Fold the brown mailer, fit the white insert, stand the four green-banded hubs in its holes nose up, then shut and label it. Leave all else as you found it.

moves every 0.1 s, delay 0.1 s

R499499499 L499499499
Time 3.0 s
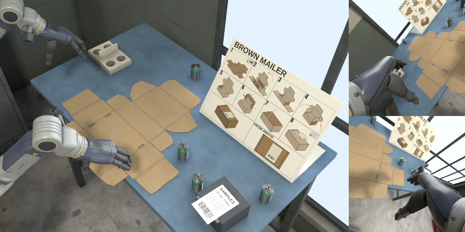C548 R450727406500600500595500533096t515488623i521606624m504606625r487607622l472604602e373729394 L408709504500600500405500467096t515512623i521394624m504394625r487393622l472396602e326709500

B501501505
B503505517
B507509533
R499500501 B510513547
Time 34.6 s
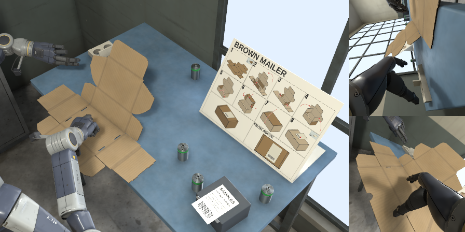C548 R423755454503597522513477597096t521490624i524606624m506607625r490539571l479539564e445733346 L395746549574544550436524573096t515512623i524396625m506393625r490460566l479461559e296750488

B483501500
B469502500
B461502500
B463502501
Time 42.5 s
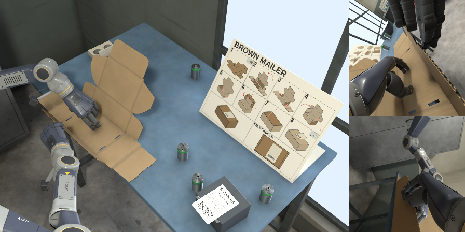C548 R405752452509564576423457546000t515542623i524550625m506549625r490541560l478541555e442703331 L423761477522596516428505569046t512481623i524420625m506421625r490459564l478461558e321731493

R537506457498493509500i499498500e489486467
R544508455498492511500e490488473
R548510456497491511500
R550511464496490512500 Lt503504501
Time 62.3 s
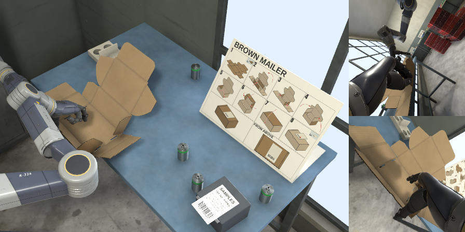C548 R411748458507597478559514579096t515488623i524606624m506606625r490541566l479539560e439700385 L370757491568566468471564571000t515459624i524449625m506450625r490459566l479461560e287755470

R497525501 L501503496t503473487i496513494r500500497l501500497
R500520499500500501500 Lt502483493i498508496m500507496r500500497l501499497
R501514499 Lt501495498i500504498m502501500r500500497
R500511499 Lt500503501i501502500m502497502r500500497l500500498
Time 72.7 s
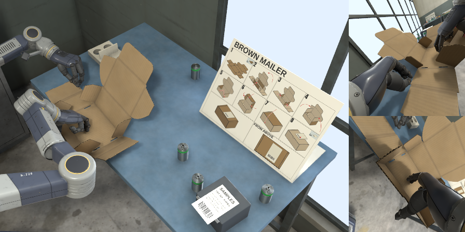C548 R411759459506598479562513577096t515488623i524605624m506606625r490540566l479539560e438707385 L407755524529593477416536540000t515458622i523450625m506451624r490459560l479460554e314724498

Ri499493502 L505510516526515503500
Ri499492502 L503512511521512502500
Ri500492502 L501512505512507501500
Ri500491502 L500511501505503500500
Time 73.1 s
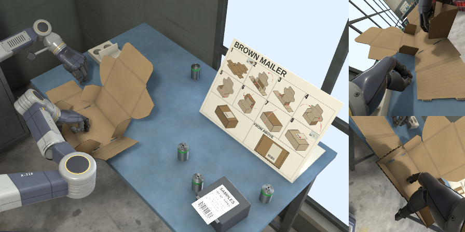C548 R411759459506598479562513577096t515487623i523602625m506606626r490540566l479539560e438707385 L408759529525597497423522559000t515458622i523450625m506451624r490459560l479460554e320718499

Rt501500500i500490502 L499510499
Ri500489503m503497501 L498507498
Rt501501500m503498501 L496504496t500497500i500502499m500501500
L494504495500499501500t502482493i497510496m499509496
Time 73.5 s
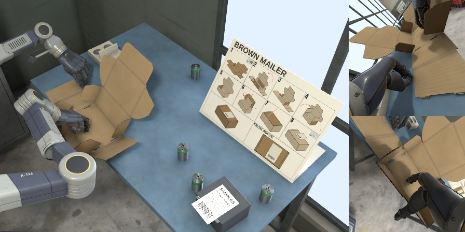C548 R411759460506598479562513577096t516488623i523600626m507605626r490540566l479539560e438707385 L408761529526597499423521560000t515457622i524450625m506451625r490459560l479460554e319720499

Rt499500500 L493504496500498501500t505468483i495517491m498516490r500500499
Ri501491502 L492504496500497501500t506464478i494520489m499518488r500499498l500499498e488505501
Rm502499500 L491504497500497501500r500499497e485505500
Ri501493501 L490505497499496500500t505468480i494519490m498516489l500499498
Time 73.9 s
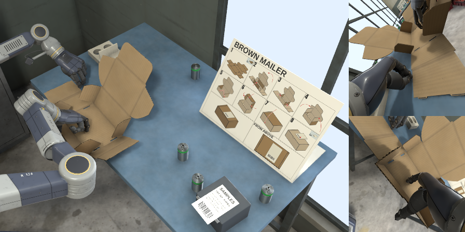C548 R411759459505598479562513578096t515487623i523599626m507604626r490540566l479539560e438707385 L405761528526597500421521558000t515452621i524451625m506453624r490458558l478459553e314722499

Rm501501500 L490505496499496500500t505468480r499499498l500499498
Ri501494501 L490504496500496501500
Ri501495501m500502499 L493504497
Rt501501500m499502499 L496504498499499501500t505470480i494518490m498515490r500500499
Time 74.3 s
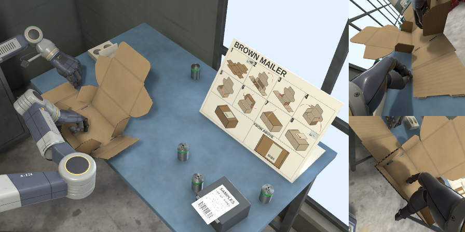C548 R410759459505598479561513578096t515487623i522597626m508604626r490540566l479539560e438707385 L402761527526597501418521553000t516452621i524450625m506453624r490457556l478458551e308725499

Rm499502499 L499503500499499501500t503477486i496514493m498511493r500499498l500499498
Ri502496501m498501500 L500498501t501484491i497510496m498507496r500499498
Rt500499500 L502487503t500492495i501507497m498503498r500499498l500499498
L503479502t500500499i505505499m499499501r500499498l500499498
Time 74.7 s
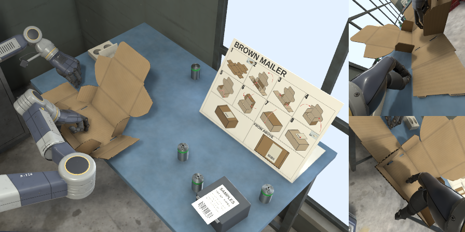C548 R410759460505598479561513578096t515488623i522596627m506606625r490540566l479539560e438707385 L402759528525597501417521552000t514452621i524449626m503454623r490456554l478457549e309724499

Ri503497501 L502485500t499507501i501500500m502496502r500499500l501500500
Ri503498500 Li500499501r500501502l501502503
Lr500502504l501502504
Rt500501500i503498500 Lr500502504l501502504
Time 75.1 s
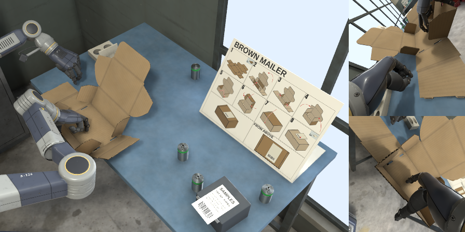C548 R410759459505598479561513578096t515487623i523597626m506606625r490540566l479539560e438707385 L403756528525597501417521552000t515455621i525448626m505452624r490457556l478458551e309722500

Li499501500r500501503l501501503
Lr500501502
Lm500498501
Li500501499r500500501l500500501
hold
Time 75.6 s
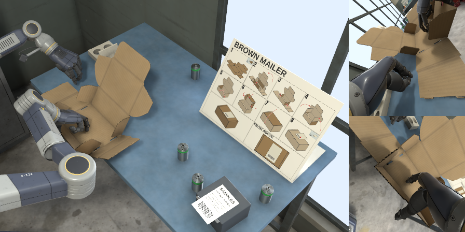C548 R410759459505598479561513578096t515488623i523597626m506606625r490540566l479539560e438707385 L403756528525597501417521552000t514458621i524450625m505450625r490459560l478460554e309722500

Ri502497501 Lt499501500
Li500499500
hold
Lm500501500
hold
hold
Ri503498500
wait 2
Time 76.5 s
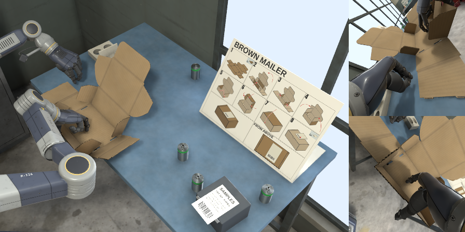C548 R410759459505598479561513578096t515488623i523597626m506606625r490540566l479539560e438707385 L403756528525597501417521552000t513459622i523452625m505450626r490459560l478460554e309722500

Lm500501499
Lt501498500
Lm501501499
Ri502497501
Ri502496501 Lm501502500
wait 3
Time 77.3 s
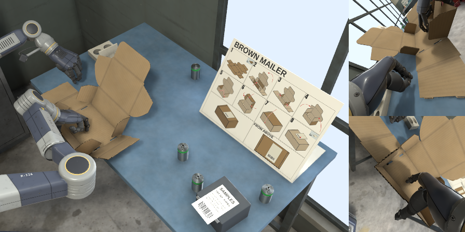C548 R410759460505598479561513578096t515488623i523596627m506606625r490540566l479539560e438707385 L403756528525597501417521552000t514459622i523452625m506451626r490459560l478460554e309722500

Ri502496501
hold
hold
Ri502495501
hold
hold
Ri502496501
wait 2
Ri502497501
hold
Ri503498500
Ri503499500
Ri503500500
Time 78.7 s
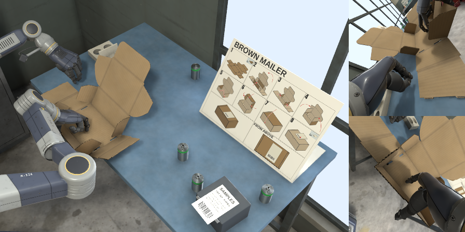C548 R410759459505598479561513578096t515488623i523597627m506606625r490540566l479539560e438707385 L403756528525597501417521552000t514459622i523452625m506451626r490459560l478460554e309722500

Ri503500500
hold
Ri503501500
Ri503501500
hold
Ri503502499
Ri503503499
hold
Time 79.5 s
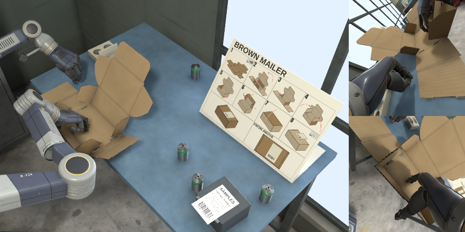C548 R410759459505598479561513578096t515488623i523598626m506606625r490540566l479539560e438707385 L403756528525597501417521552000t514459622i524452625m506451626r490459560l478460554e309722500

hold
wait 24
Li500499501
hold
hold
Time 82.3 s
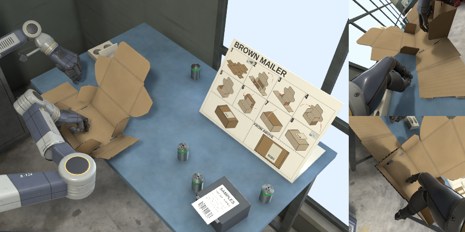C548 R410759459505598479561514578096t515488623i523598626m506606625r490540566l479539560e438707385 L403756528525597501417521552000t514459622i524451625m506451626r490459560l478460554e309722500

hold
Ri503502499 Li499501500
hold
Ri503501500 Lt500498500
Ri503499501
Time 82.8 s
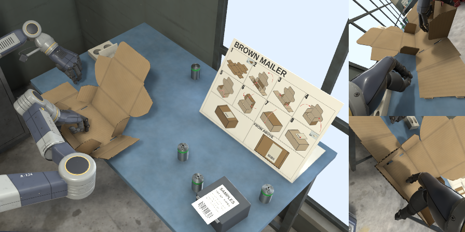C548 R410759459505598479561514578096t515488623i523598626m506606625r490540566l479539560e438707385 L403756528525597501417521552000t514459622i523450626m506451626r490459560l478460554e309722500

Ri502498501
Ri503500500
hold
Ri503501500
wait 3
Ri503502499
hold
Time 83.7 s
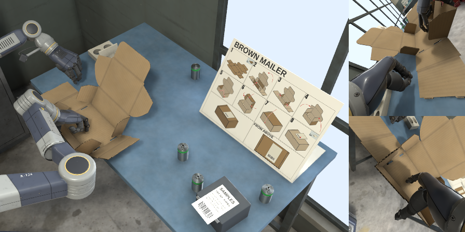C548 R410759459505598479561513578096t515488623i523597627m506606625r490540566l479539560e438707385 L403756528525597501417521552000t514459623i523450626m506450626r490459560l478460554e309722500

hold
Ri503501500
Ri503499501
hold
Ri503501500
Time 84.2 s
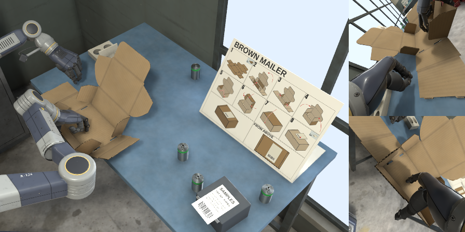C548 R410759459505598479561513578096t515488623i523598626m506606625r490540566l479539560e438707385 L403756528525597501417521552000t514459623i523450626m506450626r490459560l478460554e309722500

hold
Ri503502499
Ri503503499
hold
Ri503502500
hold
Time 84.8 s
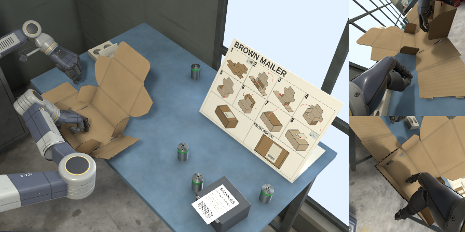C548 R410759459505598479561514578096t515488623i523598626m506606625r490540566l479539560e438707385 L403756528525597501417521552000t514459623i523450626m506450626r490459560l478460554e309722500

Ri503502499
hold
Ri503503499
Ri503500501
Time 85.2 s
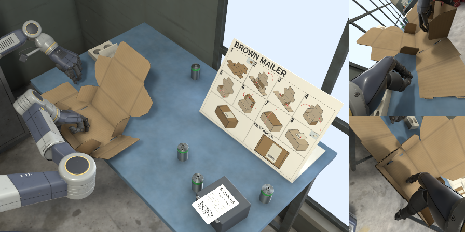C548 R410759459505598479561514578096t515488623i523598626m506606625r490540566l479539560e438707385 L403756528525597501417521552000t514459623i523450626m506450626r490459560l478460554e309722500

Ri503499501
Ri503502499
hold
Ri503503499
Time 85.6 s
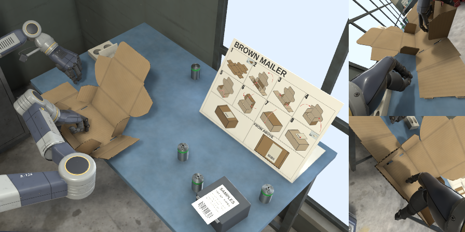C548 R410759459505598479561513578096t515488623i523598626m506606625r490540566l479539560e438707385 L403756528525597501417521552000t514459623i523450626m506450626r490459560l478460554e309722500

Ri503501500
Ri503500501
hold
Ri503501500
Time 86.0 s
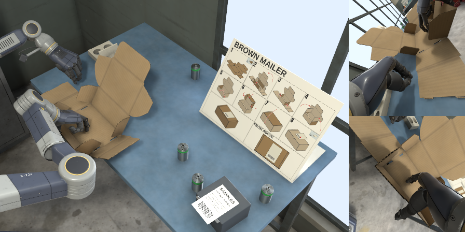C548 R410759459505598479561514578096t515488623i523597627m506606625r490540566l479539560e438707385 L403756528525597501417521552000t514459623i523450626m506450626r490459560l478460554e309722500

Ri503502499
Ri503504498
hold
Ri503503499
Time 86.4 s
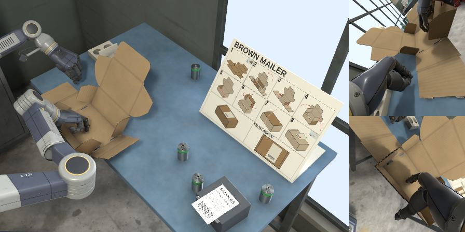C548 R410759459505598479561514578096t515488623i523598625m506606625r490540566l479539560e438707385 L403756528525597501417521552000t514459623i523450626m506450626r490459560l478460554e309722500

hold
Ri503502500
Ri503501500 L498499499500500499500m500501499
Ri503500500 L493495497501500496500t500504500i501496500m500496499r500500502l500500502
Ri503500500 L483493493501500491500t499510501i501489501m500488500r500502503l501502503
Ri503499501 L469494482502500483500t499513501i501490500m500486501r500502504l501501503e453535481
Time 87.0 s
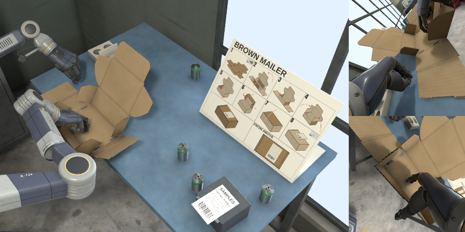C548 R410759459505598479561514578096t515488623i523598626m506606625r490540566l479539560e438707385 L401754527530595502418524553000t514460622i523449626m506448625r490459561l478460556e303726498

L457497472502499477500t500510501i500491499m500490500r500501503l501501503e443550463
Ri502499501 L450501465502499476500i500493500r500500502l500500502e448557444
L449508463502500476500i500495500r500500502e463557428
Ri503499500 L451520464503500474500t501500500r500500501e482553417
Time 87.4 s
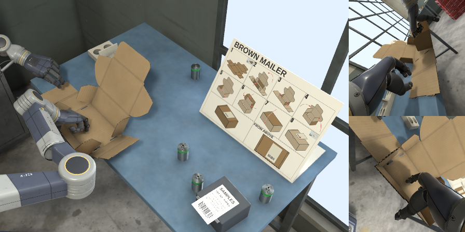C548 R410759459505598479562514578096t515488623i523597627m506606625r490540566l479539560e438707385 L382753515559580506430548553020t514472624i524437626m506436625r490460565l479461559e281750475

L457531471503500472500t501499501m500499500
Ri503500500 L471543483503501470500
Ri503500500 L486548495503501471500
L501537505502500478500
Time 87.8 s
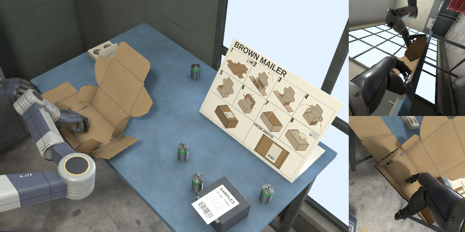C548 R410759459505598479561514578096t515488623i523598626m506606625r490540566l479539560e438707385 L367766505588547509456571555021t515471624i524436626m506435625r490460566l479461559e285764448

L510521511501500486500
L512507512501500494500
Ri503501500 L510498508
L505489503501499499500
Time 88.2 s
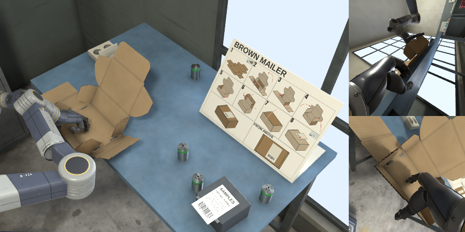C548 R410759459505598479561513578096t515488623i523597626m506606625r490540566l479539560e438707385 L371773509595530510470576557020t515471625i524436626m506435625r490460566l479461559e287762455

L504481501503498497500e498500498
L506471500506499497500e497500499
Ri503501500 L509465498508501498500e498499502
L514461495509503498500t494492498e499496509
